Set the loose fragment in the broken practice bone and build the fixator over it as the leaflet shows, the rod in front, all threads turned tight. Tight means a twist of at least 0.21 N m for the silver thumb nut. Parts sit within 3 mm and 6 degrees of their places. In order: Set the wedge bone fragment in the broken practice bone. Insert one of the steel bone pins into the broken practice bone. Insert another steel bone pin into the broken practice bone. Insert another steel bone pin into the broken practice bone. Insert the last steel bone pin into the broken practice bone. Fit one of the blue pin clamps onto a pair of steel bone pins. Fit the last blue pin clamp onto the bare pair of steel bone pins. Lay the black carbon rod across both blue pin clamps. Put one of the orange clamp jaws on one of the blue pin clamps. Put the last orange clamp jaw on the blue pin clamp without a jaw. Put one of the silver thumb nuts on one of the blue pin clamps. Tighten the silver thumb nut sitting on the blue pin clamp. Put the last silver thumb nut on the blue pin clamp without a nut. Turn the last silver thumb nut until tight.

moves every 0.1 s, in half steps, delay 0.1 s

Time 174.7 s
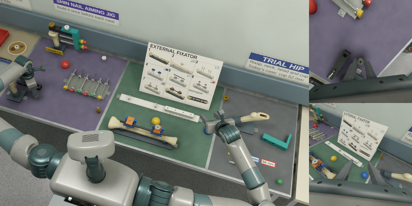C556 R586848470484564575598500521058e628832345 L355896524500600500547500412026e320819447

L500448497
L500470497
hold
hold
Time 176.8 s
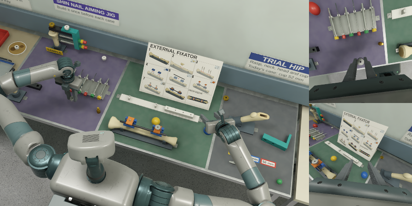C556 R586848470484564575598500521058e628833345 L415873502498600500595502469026e337813467

L622476453498464499500
L621478452498464499500
L621480452500464500500e604482560
L622480453500464500500
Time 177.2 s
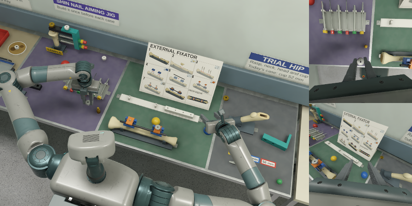C556 R586848470484564575598500521058e628833345 L437869494498600499600502491026e353812478

L622482453501462498500
L622482453501460498500
L621484452498458499500
L619484453498458499500
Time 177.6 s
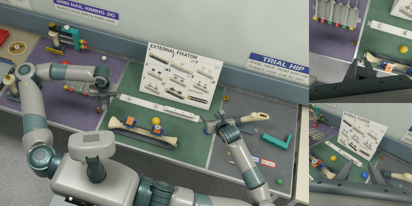C556 R586848470484564575598500521058e628833345 L462866485498600499598502518026e379808490

L614488454500456500500
L608492457501456498500
L594496461501456498500e600486511
L579502467500460497500e584490505
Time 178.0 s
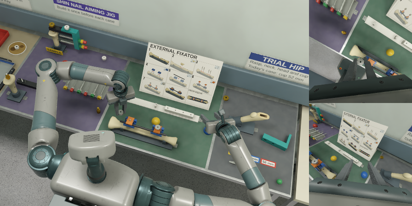C556 R586848470484564575598501521058e628833345 L480864478498600499591502540026e395806493

L556510476498470499500
L534516484498480499500
L514516493
L504512495
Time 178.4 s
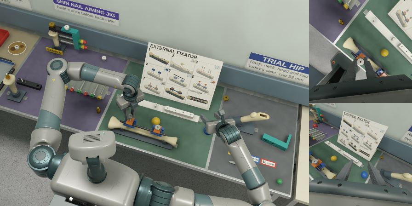C556 R586848470484564575598501521058e628833345 L490866474498600498583503556026e408805494

L498508499501498498500
hold
hold
hold
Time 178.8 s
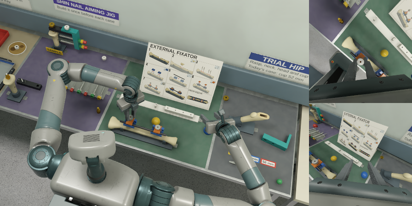C556 R586848470484564575598501521058e628833345 L490868474499600498582502557026e408806494

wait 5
L496498499
hold
hold
hold
L496500499
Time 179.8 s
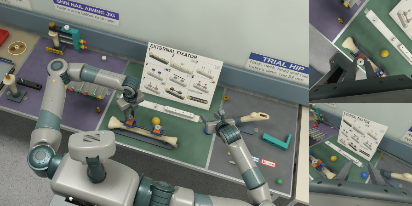C556 R586848470484564575598501521058e628833345 L490868474499600498582502557026e408806494

L496502499
L496506499
L497508497
L497512497
L497514497
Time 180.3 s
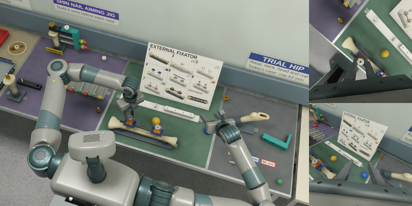C556 R586848470484564575598501521058e628833345 L490869474499600498582502557026e407807494

L496512499
L496510499
hold
L498502499
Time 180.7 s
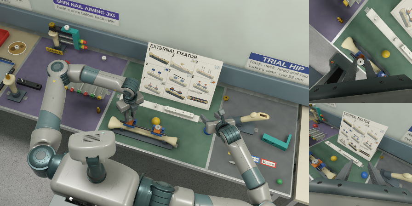C556 R586848470484564575598501521058e628833345 L489872474499600498582502557027e407808494

hold
hold
hold
L498502499500544500500
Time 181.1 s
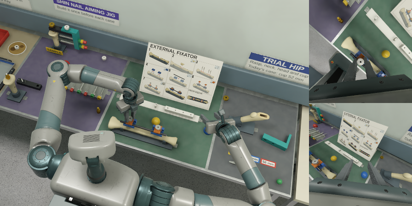C556 R586848470484564575598501521058e628833345 L489872474499600498582502557026e407808494

L498502499500590500500
L498502499498622499500
L498502499498630499500
L498502499498632499500
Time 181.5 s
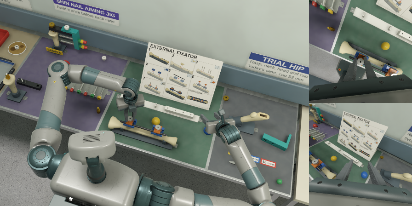C556 R586848470484564575598501521058e628833345 L490872474499600499598502518026e408809494

L497502497498634499500
L497502497498634499500
L497502497498634499500
L497502497497634500500
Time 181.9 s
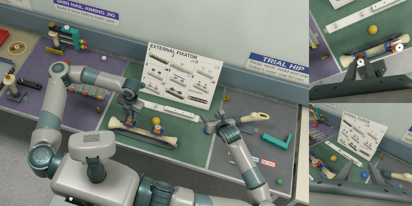C556 R586848470484564575598501521058e628833345 L490872474499600499581500442026e408811494

L497500497497634500500e504506501
L497500497498632499500
L497500497498632499500
L497500497498632499500
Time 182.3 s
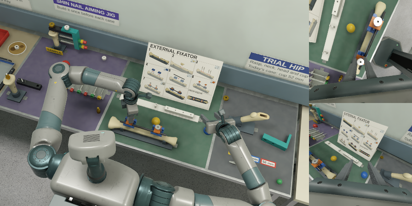C556 R586848470484564575598501521058e628832345 L490872474499600499503499400026e409813494

L496500499498632499500
L496500499498632499500
L496500499498632499500
L496500499498632499500
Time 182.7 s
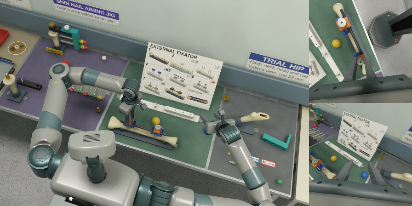C556 R586848470484564575598501521058e628832345 L490872473499600499437498422026e409814494

L496500499498632499500
L496500499498632499500
L496500499498632499500e506500499
L496500499498632499500
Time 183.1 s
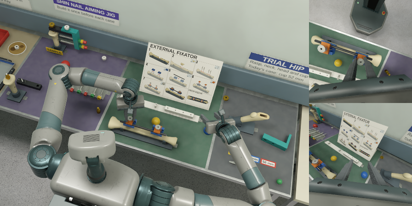C556 R586848470484564575598501521058e628832345 L490872473499600499400499492026e408815494

L496500499498632499500
L496500499500632500500
L496500499500632500500
L496500499500632500500
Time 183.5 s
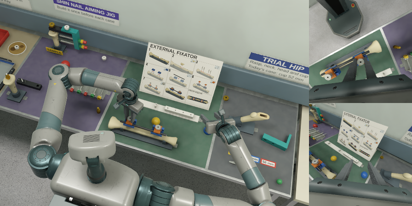C556 R586848470484564575598501521058e628833345 L489872473499600498426501567026e408815494

L497500500498624499500
L497500500500586500500
L497500500500544500500
hold
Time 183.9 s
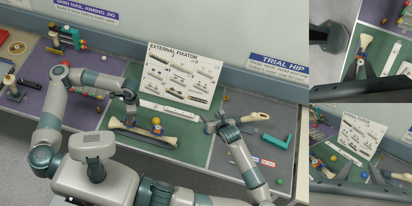C556 R586848470484564575598501521058e628833345 L489872473499600498489502599026e408817494

hold
hold
L496500499502500501512
hold
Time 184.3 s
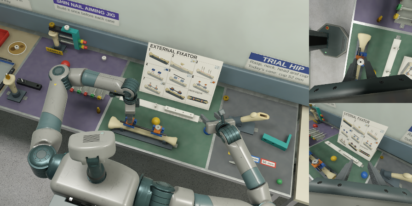C556 R586848470484564575598501521058e628833345 L489872474499600498495502600026e408817494

hold
L498498499500500500500
L498498499500492500500
L498498499500456500500
L500498497502416501500
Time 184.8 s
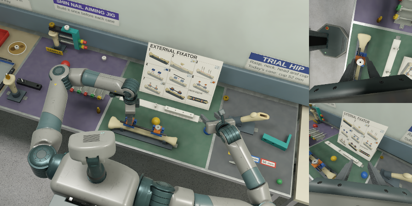C556 R586848470484564575598501521058e628833345 L489872474498600499494501600038e408816494

L500498497502388501500e503494500
L498498496502376501500
L497498497502374501500
L497500497502374501500
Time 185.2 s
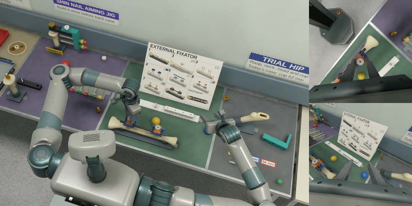C556 R586848470484564575598501521058e628832345 L490872473498600499439500579038e409815494

L500498500502374501500e499492502
Re500510510 L500498500502374501500
L498498499502374501500
L498496499503374503500
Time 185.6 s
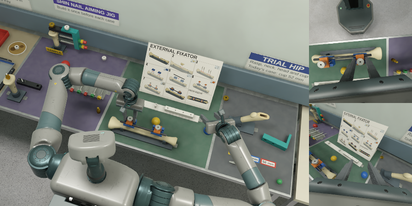C556 R586848470484564575598501521058e628833345 L490872473498600498401499514038e408814494

L497498497503374503500
L498498499502374501500
L499498502502374501500
L497498500502374501500
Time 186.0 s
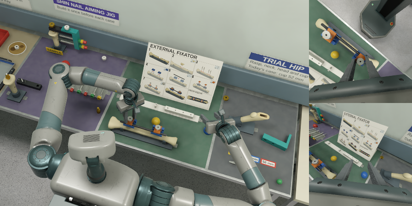C556 R586848470484564575598501521058e628832345 L490872473498600498420498441038e409813494

L497498500503374503500
L498498499504374501500
L498498499504374501500
L498498499503374500500
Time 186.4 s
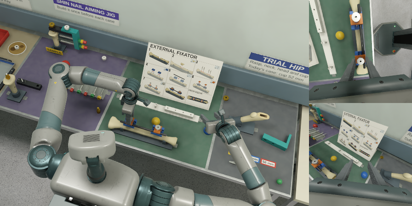C556 R586848470484564575598501521058e628832345 L490872474498600498484498401038e409812494

L497498500502374501500
L496500499502374501500
L497500497502374501500
L497498497502374501500e497490500
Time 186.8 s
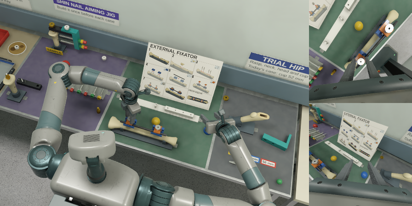C556 R586848470484564575598501521058e628832345 L490872474498600499558500419038e408812494

L497498497502374501500
L497498497503374503500
L497500497503374503500
L498498499502382501500
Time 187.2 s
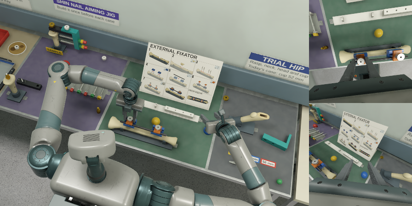C556 R586848470484564575598501521058e628831345 L489872474498600498598501483038e408810494

L498498499502418501500
L498498499500458500500
hold
hold
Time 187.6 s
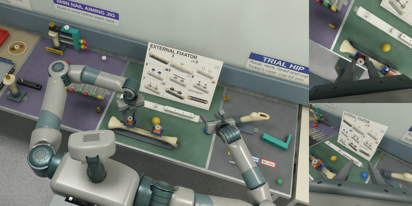C556 R586848470484564575598501521058e628831345 L490872474498600498593502537038e408810494

hold
hold
L497498500500500500462
hold
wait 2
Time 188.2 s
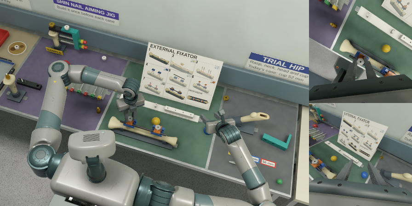C556 R586848470484564575598501521058e628831345 L490872474498600498593502538027e408810494

L498498499500508500500
L498498499500542500500
L498498499500582497500
L498498499500610497500
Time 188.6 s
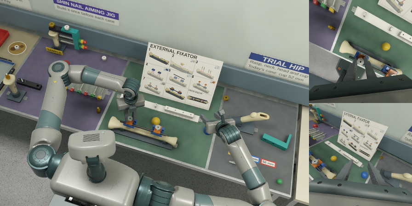C556 R586848470484564575598501521058e628831345 L490872474498600498597502524027e408810494

L498498499500622497500
L498498499498624499500
L497498497498624499500e500502500
L497498497497624497500
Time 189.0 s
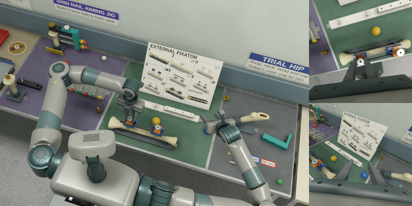C556 R586848470484564575598501521058e628831345 L490872474498600499588501453027e409811494

L497498497497624497500
L497498497497624497500
L498498499498622499500
L497498497498622499500
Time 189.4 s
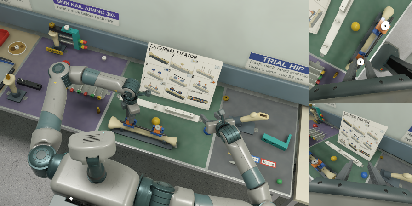C556 R586848470484564575598500521058e628832345 L490872474499600498531499405027e408812494

L497498497498624499500
L497498497498624499500
L497498497498624499500
L497500497498624499500e503502500
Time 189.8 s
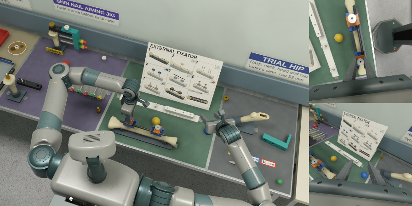C556 R586848470484564575598501521058e628832345 L490872473499600499457498410027e409813494

L497500497498624499500
L497500497498624499500
L496498499497624500500
L496498499497624500500
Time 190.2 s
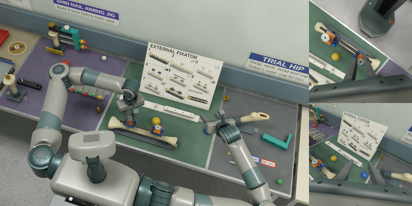C556 R586848470484564575598501521058e628832345 L490872473499600499407499464027e408814494

L496500499498624499500
L496500499498624499500
L496500499498622499500
L497500500498622499500
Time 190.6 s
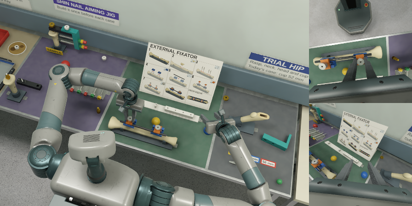C556 R586848470484564575598501521058e628832345 L490872473499600498408500538027e408815494

L497500500498624499500
L497500500500624500500e508498499
Re499506504 L497500500500618500500
L497500500500582500500
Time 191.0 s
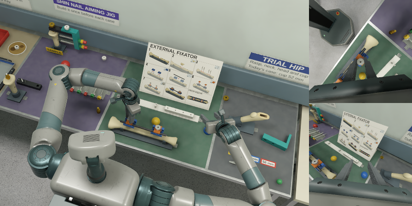C556 R586848470484564575598501521058e628832345 L490872473499600498459501591027e408816494

hold
L498498499
hold
hold
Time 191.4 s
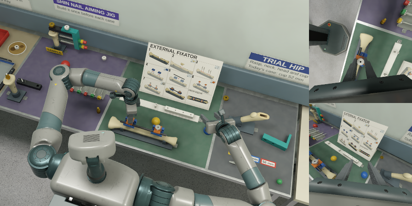C556 R586848470484564575598501521058e628832345 L490872473498600498485502599027e409816494

L498498499501500498511
hold
hold
hold
L497498497500478500500
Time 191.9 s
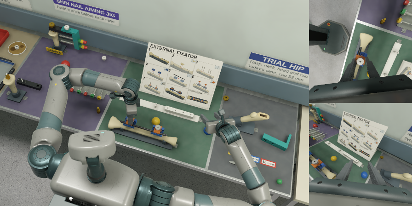C556 R586848470484564575598501521058e628832345 L490872474499600499485501599038e409816494

L497498497502438501500
L497498497502402501500
L498498499502382501500e503494500
L498500499502378501500
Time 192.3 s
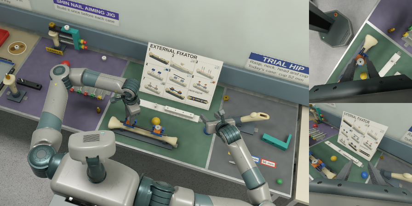C556 R586848470484564575598501521058e628832345 L490872473499600499448500585038e409816494

L498498499502376501500
L497498497502376501500
L498498499502376501500
L498498499502376501500e503492500
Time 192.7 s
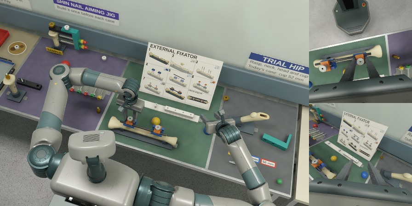C556 R586848470484564575598501521058e628832345 L490872473498600499403499526038e409815494

L498498499502378501500
L498498499502378501500
L497500497502378501500
L497500500503376503500
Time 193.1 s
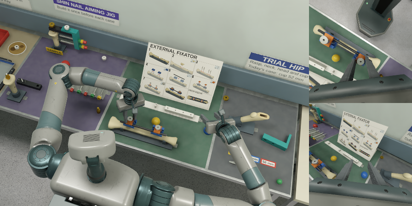C556 R586848470484564575598501521058e628832345 L490872473499600498412498452038e409814494

L497498500503376503500
L497498500502376501500
L497498497502376501500e499492502
L497498497502376501500
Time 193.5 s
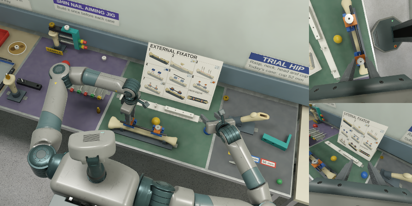C556 R586848470484564575598501521058e628832345 L490872474498600498470498405038e409814494

L498498499503376503500
L498498499504378501500
L498498499503378500500
L498498499502378501500
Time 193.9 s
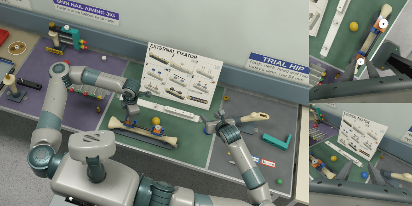C556 R586848470484564575598501521058e628832345 L490872473498600499543500410038e409812494

L497498500502376501500
L497498500502376501500
L497498497503376503500e500486500
L497498497503376503500
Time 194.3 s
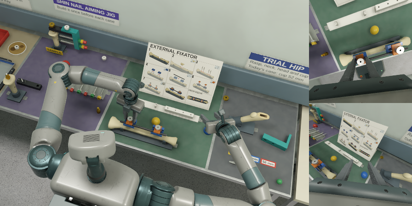C556 R586848470484564575598501521058e628832345 L490872474499600498597501474038e408811494

L497498497502378501500
L498498499502400501500
L497498500500440500500
hold
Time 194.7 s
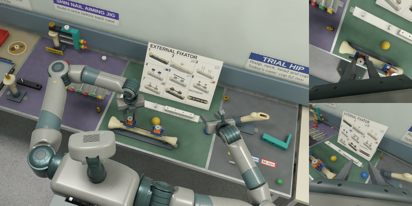C556 R586848470484564575598501521058e628833345 L490872474498600498595502532038e408809494

L497500497500494500500
hold
hold
L498498499
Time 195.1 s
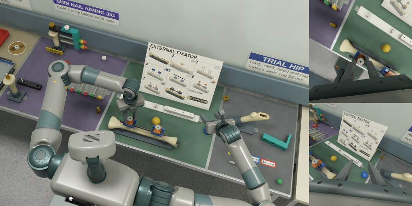C556 R586848470484564575598501521058e628833345 L490872473498600498593502537038e408809494

L498498499500500500462
hold
hold
hold
L498498499500524500500
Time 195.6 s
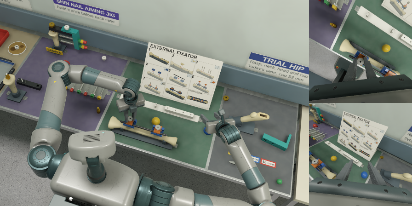C556 R586848470484564575598501521058e628833345 L490872473498600498593502537027e408809494

L498498499498564499500
L498498499498600499500
L498498499500616497500
L497498497500622497500
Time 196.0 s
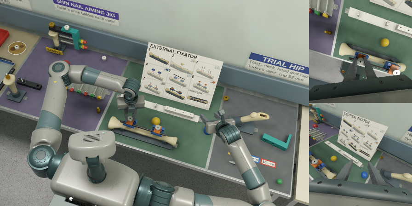C556 R586848470484564575598501521058e628833345 L490872474498600498600502507027e408810494

L497498497497624497500
L497498497497624497500
L498498499497624497500
L498498499498624499500
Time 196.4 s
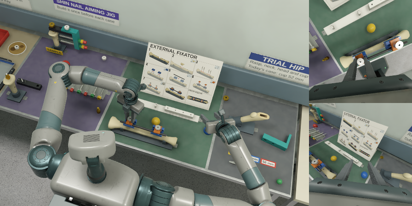C556 R586848470484564575598501521058e628833345 L490872473498600498577500437027e408812494

L498498499498624499500e506500499
L498498499498622499500
L497498497497622497500
L497498497497624497500
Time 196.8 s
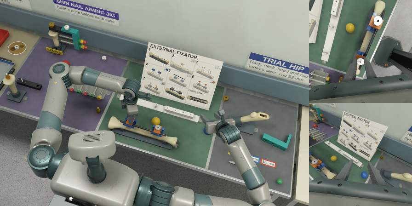C556 R586848470484564575598501521058e628833345 L490872473498600499512499401026e409812494

L497498497497624497500
L497498497498624499500
L497498497498624499500
L497498497498624499500
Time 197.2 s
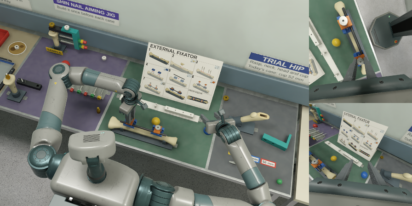C556 R586848470484564575598501521058e628833345 L490872473498600498441498420026e409814494

L497498497498624499500
L497498497498624499500e503502500
L496498499498624499500
L496498499497624500500
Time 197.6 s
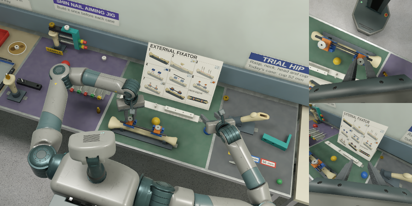C556 R586848470484564575598501521058e628833345 L490872473499600499401499483026e409815494

L496498499498622499500
L497498497498622499500
L498498499498624499500
L498498499497624500500
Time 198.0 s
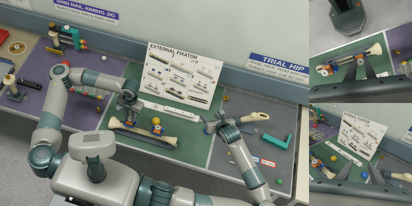C556 R586848470484564575598501521058e628832345 L490872473499600499417500555026e408816494

L497498500498624499500
L496498499498600499500
L496498499500560500500
hold
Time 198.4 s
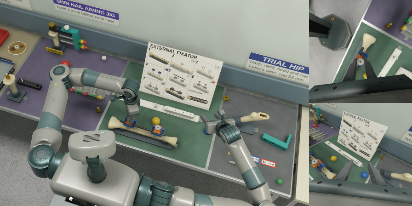C556 R586848470484564575598501521058e628832345 L490872473499600498475501597026e409817494

L498498499500506500500
L498498499500502500500
hold
hold
